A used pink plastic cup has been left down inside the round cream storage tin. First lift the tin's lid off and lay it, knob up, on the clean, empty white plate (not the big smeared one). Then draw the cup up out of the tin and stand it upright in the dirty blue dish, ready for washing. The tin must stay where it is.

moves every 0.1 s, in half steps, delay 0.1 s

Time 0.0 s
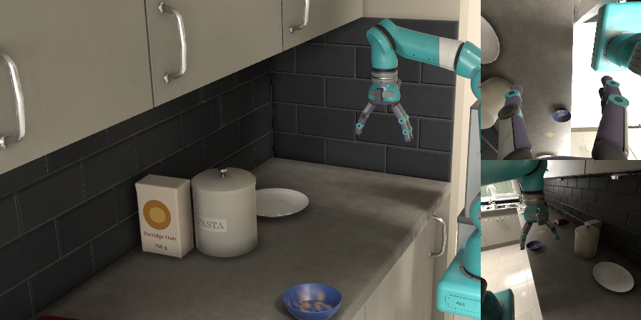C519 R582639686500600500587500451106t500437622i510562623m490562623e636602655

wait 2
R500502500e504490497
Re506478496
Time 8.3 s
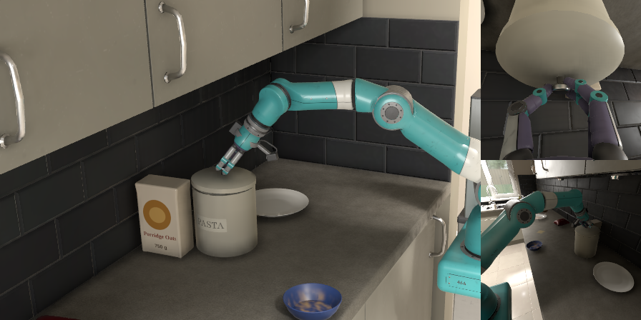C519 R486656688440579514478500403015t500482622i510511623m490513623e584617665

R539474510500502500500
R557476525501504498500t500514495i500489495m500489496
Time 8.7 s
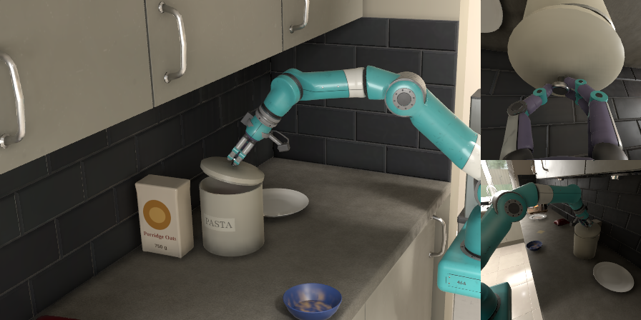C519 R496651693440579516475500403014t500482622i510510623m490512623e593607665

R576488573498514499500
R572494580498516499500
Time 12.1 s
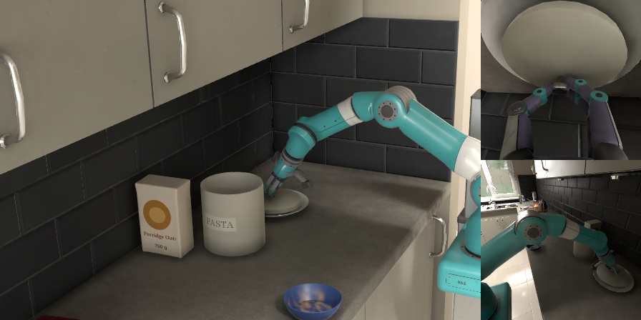C519 R515695742461583540442511419017t500480622i510511623m490512623e588623686

R500490500t500497500i500504500m500504500
R501484498t500493500i500512500m500511500
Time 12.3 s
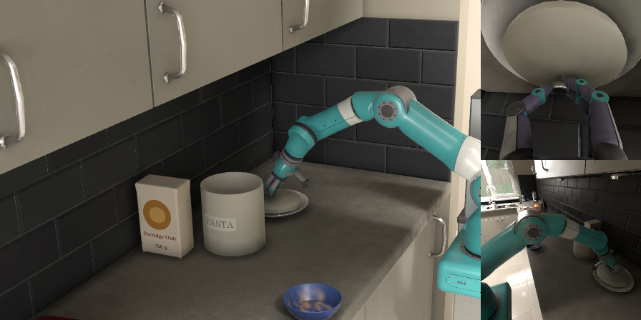C519 R515695742461583540442511419020t500479622i510513624m490513623e588623686

R504474493500498500500t500485500i500521499m500518500
R508468484500494500500t500479500i500528498m500524500
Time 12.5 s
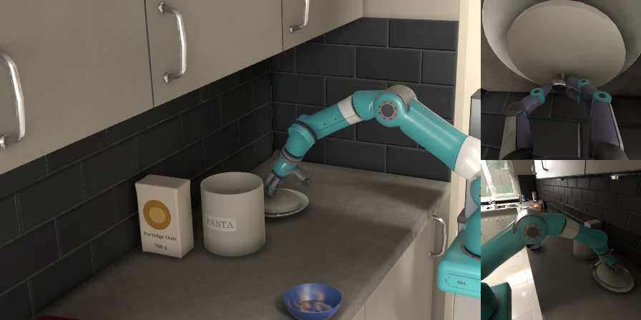C519 R515692742461583540442511419036t500473623i510523624m490522624e589621686

R518470462497490501500t500475500i500528499m500527500
R526478442497484501500m500521500
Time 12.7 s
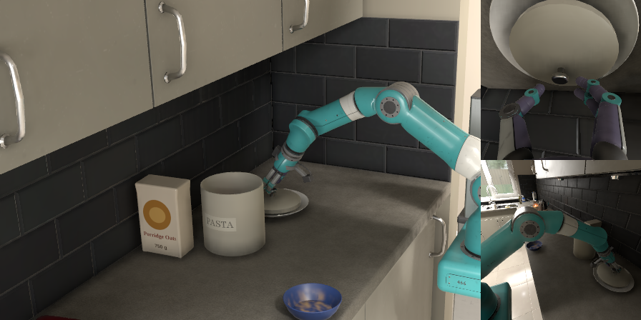C519 R516689740460583539444511418059t500462623i510536623m490534624e591617684

R535490419495476502500t500491499i500510500m500513499
R541500407495472502500t500497499
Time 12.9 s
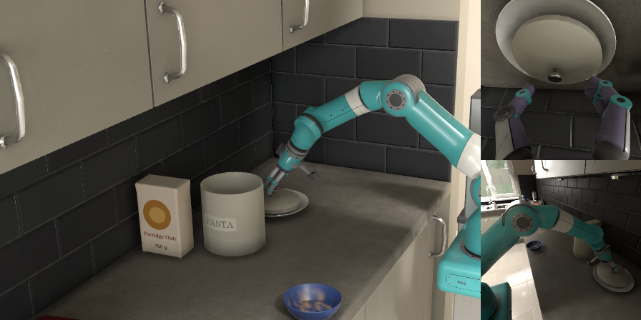C519 R519687733457583535450510414084t500450623i510549623m490547624e595611680

R539506401495470502500
R533508400495470502500
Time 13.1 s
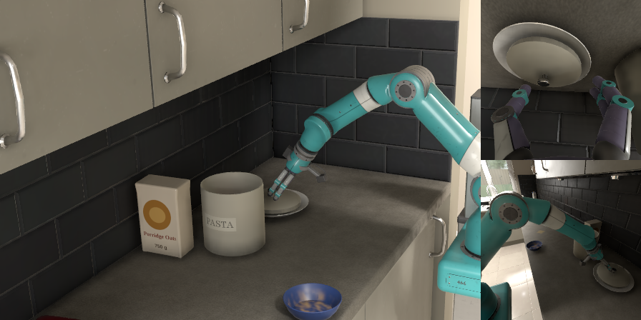C519 R525688720452583527461508408087t500449622i510551623m490550623e600605676

R514510404493468501500
R491512409493466501500
